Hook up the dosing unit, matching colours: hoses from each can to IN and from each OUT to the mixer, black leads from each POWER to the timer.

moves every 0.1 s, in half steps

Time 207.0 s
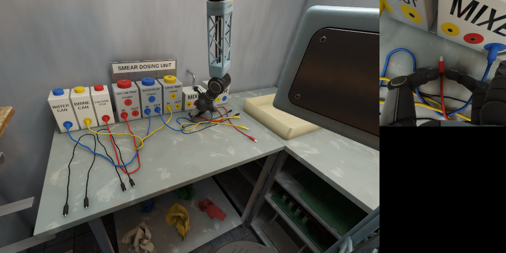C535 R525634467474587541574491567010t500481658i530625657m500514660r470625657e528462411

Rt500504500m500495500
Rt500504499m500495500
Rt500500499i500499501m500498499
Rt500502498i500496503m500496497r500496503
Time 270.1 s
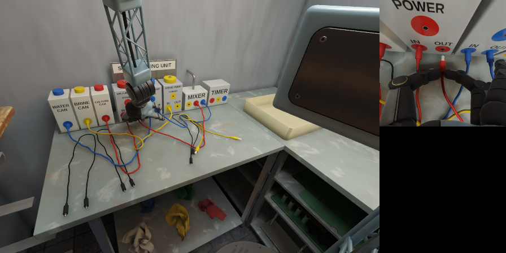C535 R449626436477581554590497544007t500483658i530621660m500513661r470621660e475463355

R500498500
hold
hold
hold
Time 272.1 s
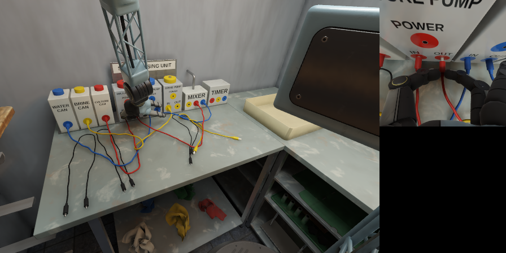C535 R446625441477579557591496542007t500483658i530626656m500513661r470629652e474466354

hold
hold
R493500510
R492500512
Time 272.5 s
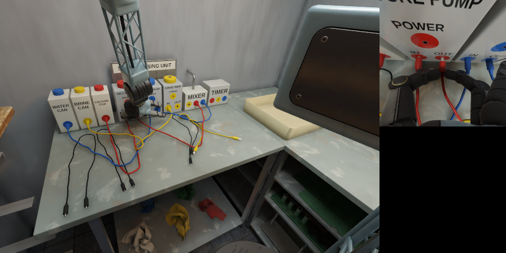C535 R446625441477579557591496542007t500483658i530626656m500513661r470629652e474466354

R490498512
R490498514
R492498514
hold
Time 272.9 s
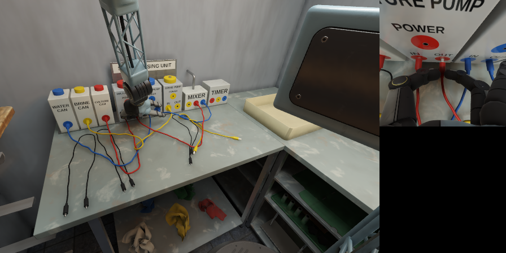C535 R446625442477579557591496542007t500483659i530626656m500513661r470630651e474466354

hold
hold
hold
hold
R498500499e504496507
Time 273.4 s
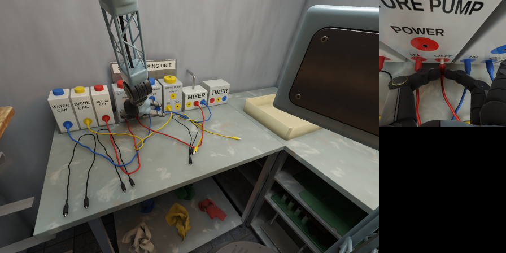C535 R446625442478579557591496541006t500483659i530626656m500513661r470630651e474466354

R502500492e504494507
R506500487e504492507
R508500488e504492507
R505500491e501496502
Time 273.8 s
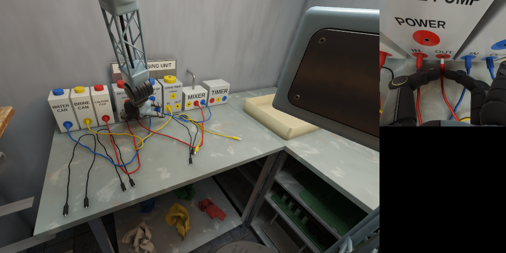C535 R446625440476579557590496543006t500483659i530626656m500513661r470626655e474465353

R504500495
hold
hold
R501498498
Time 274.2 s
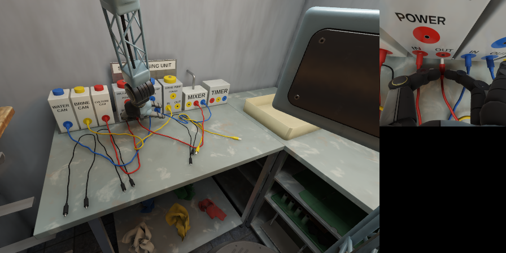C535 R447625439476579557590496544006t500483659i530626656m500513661r470625656e474465354

hold
R501498496
R508498488
R514496475502498501500
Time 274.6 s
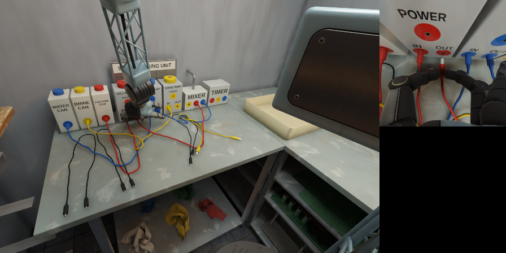C535 R448625437475579556590497544006t500483659i530626656m500513661r470625657e474464353

R521490458504488501500
R524486447506478500500
R530486440506468500500e505476504
R534492433508456502500e508488515
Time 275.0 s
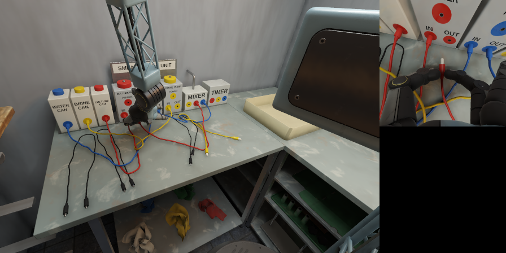C535 R452623427467577555582495557006t500483659i530626656m500513661r470625656e474459353

R538494434508448502500e513496527
R539500437504446501500e516504532
R540504441502446501500e514512531
R542506443502444501500e512516531
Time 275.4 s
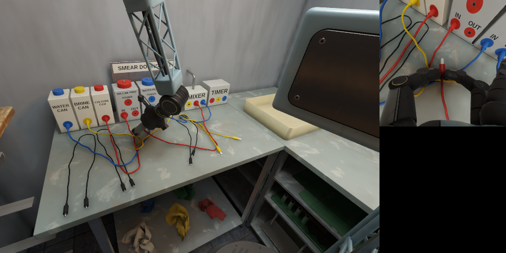C535 R461622411445574538549492587006t500483659i530626656m500513661r470626656e477460358

R546508449501444498500e514522531
R551516453500444494500e510526524
R557522456500448492500e507534519
R560526459500452492500e506542516
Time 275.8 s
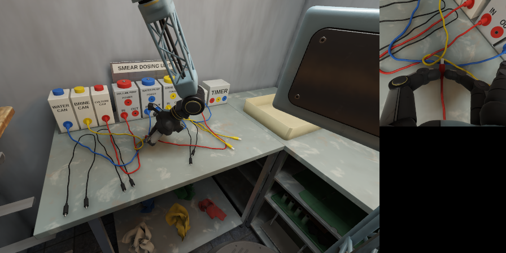C535 R472626400438577515511489599006t500483659i530626656m500513661r470626655e478465362

R560534467500462492500e503546511
R550534477502472494500e498546508
R534532485501482496500e499540502
R517526492499492498500
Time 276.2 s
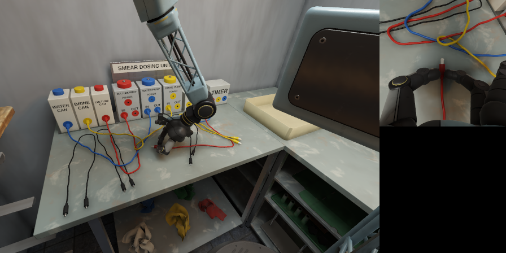C535 R481633395439579505492488599006t500483659i530626656m500513661r470626655e478474363

R507520498499498498500
R504514501
R502512501
R500510500500500500500
hold
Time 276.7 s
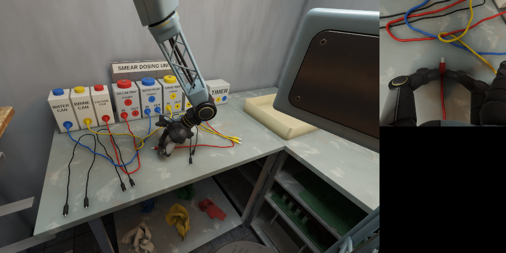C535 R481635395439579504492489599007t500483659i530626656m500513661r470626655e479476364

hold
Rt500507497m500489494
R500512500t500500501m500499500
R500510500t500499500m500500501
Rm500501500
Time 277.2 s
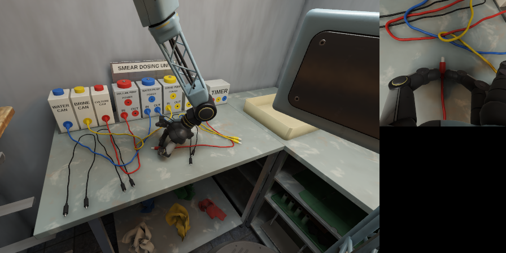C535 R482635395439579504492489599008t500483658i530626656m500514661r470626655e479477364

R502506499t500498500m500501500
R506508500t500497501m500501500
R506510500t500493501m500505500
R504510501t500491501i500499501m500507499r500499501
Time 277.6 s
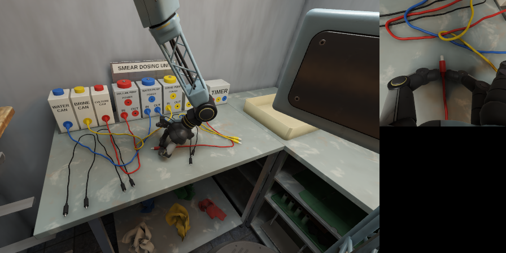C535 R482636395439579504492489599011t500482656i530626656m500517661r470626655e479477365

Rt500491502m500505499
Rt500491503m500502500
Rt500491504m500499500r500499501
hold
R502508499502498501500t500491505r500499501
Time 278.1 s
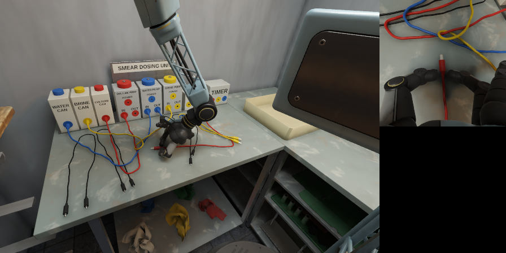C535 R482636395439579504491489599018t500478655i530625657m500520660r470625656e479477365

R501510498502488501500
R499510498502480501500t500492506
R499512498502484501500
R501514498502492501500t500492507
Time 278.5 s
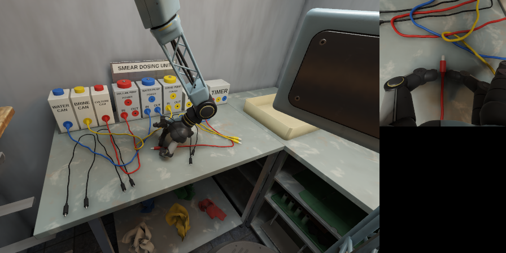C535 R482636395439579498482489598018t500478655i530625657m500520660r470625657e479478365

Rt500491507e495518490
Rt500491508
hold
R501516498t500491508
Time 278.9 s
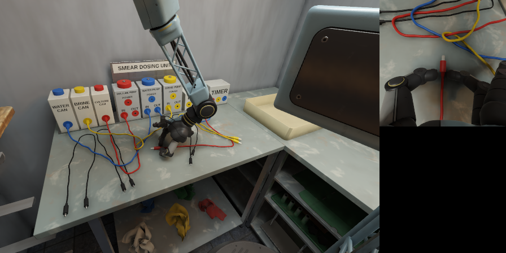C535 R482635395439579497481489597018t500478656i530625657m500520660r470625657e479479365

hold
R501512498t500490508
R499508498
hold
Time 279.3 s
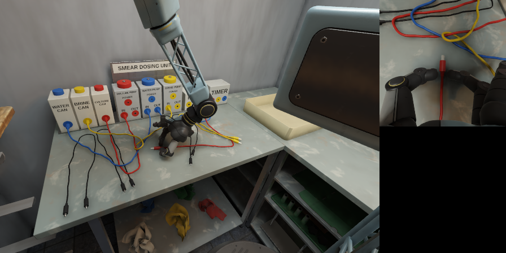C535 R482635395439579497481489597019t500477658i530625657m500520660r470625657e479478365

Rt500490507
R497514497
R497518497
R497520497t500490506
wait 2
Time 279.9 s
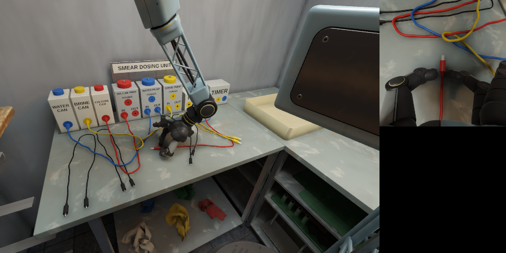C535 R482635395439579496480489597019t500478658i530625657m500520660r470625657e479479365

Rt500500502m500496500
Rt500503501m500495500
Rt500503501m500495500
Rt500502502m500495500
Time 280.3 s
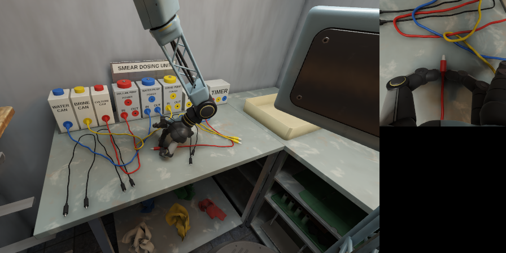C535 R482636394439579496480489597011t500481656i530625657m500515660r470625656e479479365

Rt500501502m500495500
Rm500495500
Rt500497502m500499499
Rt500499501i500498502m500496497r500497503
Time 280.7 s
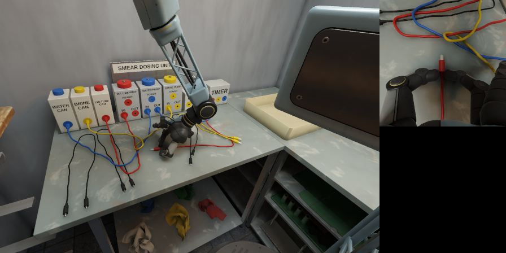C535 R482636394439579497481489597008t500481655i530625657m500512661r470625656e479479364

Ri500494505r500493506
Rt500501502i500492507m500496498
Ri500493506r500493506
Rt500501502i500493505r500492506
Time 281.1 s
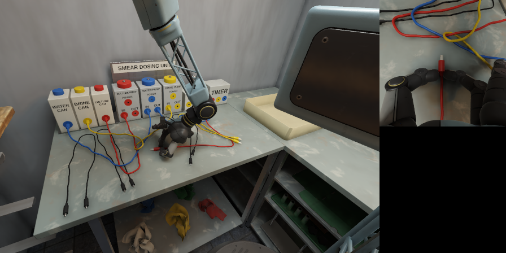C535 R482636394439579498481488597008t500480655i530618663m500512660r470623658e479479364

Ri500496503
R499512504t500500501i500500499m500498499r500497503
Rt500500499i500504497m500501500r500501500
R499510504t500499500r500501499
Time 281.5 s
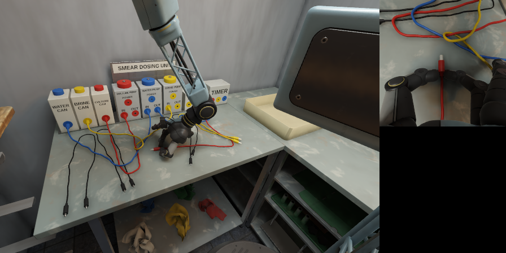C535 R482636394439579498481488597008t500480654i530617664m500512660r470623658e479479364

R499508504i500501500m500501500r500499500
R499506504t500498501i500501500m500502500r500497503
R496506501t500497501m500502500r500496504
Rt500496501m500503500r500502498
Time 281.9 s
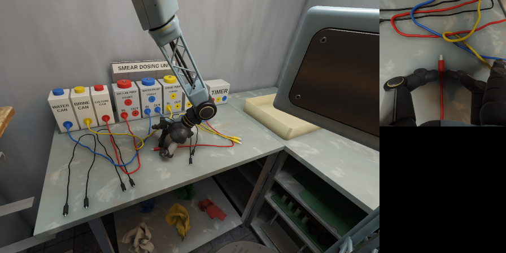C535 R481636395439579499481487597011t500479653i530617663m500514660r470622660e478479364

R496510501t500495502
Rt500495502r500502497
Rt500494503r500497502
hold
Rt500494504r500503496
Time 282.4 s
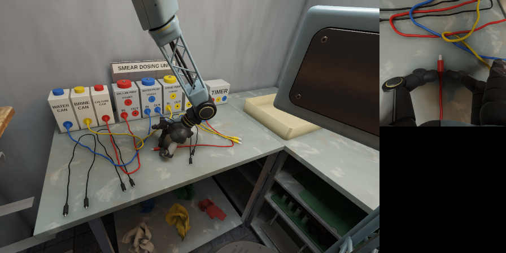C535 R481636395439579499481486597015t500478653i530617664m500515660r470620661e478479364

R497510497r500504495
R499508498t500494504r500505494
R501502498t500494505r500504494
R501500498498494499500t500494505r500504494
R499500496502490501500r500504494
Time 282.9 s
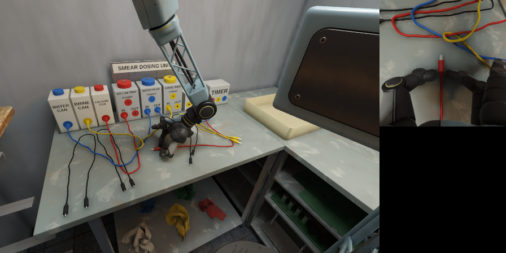C535 R482635395439579498479487597017t500476655i530617664m500516660r470621660e478479364

R497502495504490501500r500504493
R497506495r500503497
R499510498r500502498
R498514499
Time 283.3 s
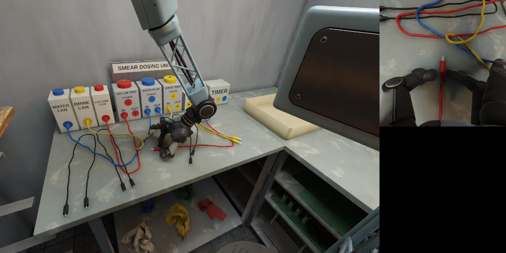C535 R481635394439579496475486596017t500475655i530617664m500516660r470621660e478479363

R498514499t500497503r500502498
Rr500498501
Rr500499501
hold
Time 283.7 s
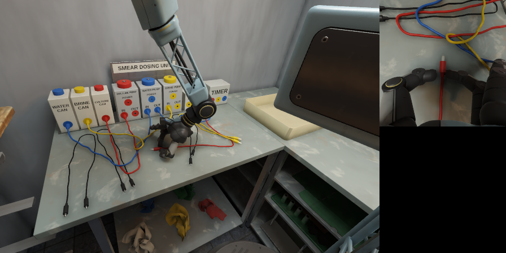C535 R481636394439579496475486596016t500476654i530617664m500516660r470619662e478479363

Rr500504496
Rr500504496
R499508502r500504496
R498506501r500505495
Rt500497504r500506494
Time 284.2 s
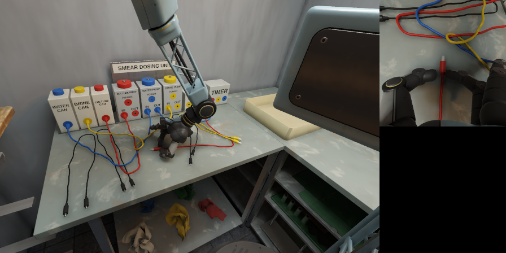C535 R481635394439579496475486596016t500476655i530617664m500516660r470619662e478479363

R496508499
R496510499r500507493
Rr500507493
R496510501r500509491
Rr500506494
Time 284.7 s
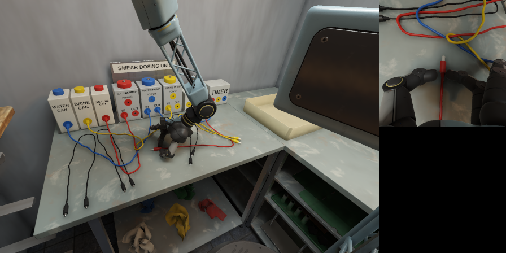C535 R481636394439579495475486596016t500476655i530617664m500516660r470622659e478479363

R496510501501500502500r500505495
Rr500504496
Rr500504496
R496506501t500495504m500502500e496508493
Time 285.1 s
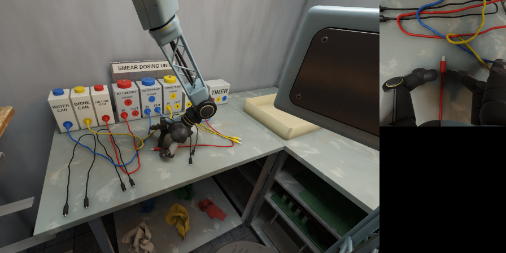C535 R481635394439579495475486596016t500476655i530617664m500516660r470622660e478479364

R496498501e495502490
R494496500500500500500t500494503m500501500
R496502501
R498508501
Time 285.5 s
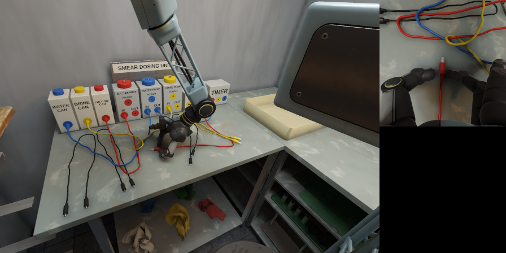C535 R480635394439579495474487596021t500472657i530617664m500517660r470622660e478479363

R500514500500500500500t500499500
R499518502
R499518502t500500501
Rr500502498
